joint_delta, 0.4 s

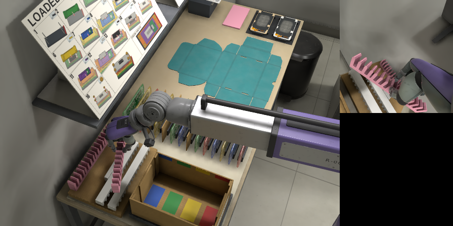R joints -21 87 185 14 -48 -23, 758 330 178, 6 3 -100, 78 62 7, 1, tips 16 31 121, 16 61 122, 7 33 71, -8 29 64, -17 31 57. Torso joints 673. Base. Camera 180 757 1205, 42 -48 -77, -76 -65 0

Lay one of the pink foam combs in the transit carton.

R524501464673432247499t501508497i501492498m500500500r500500499l500500501 B500500500
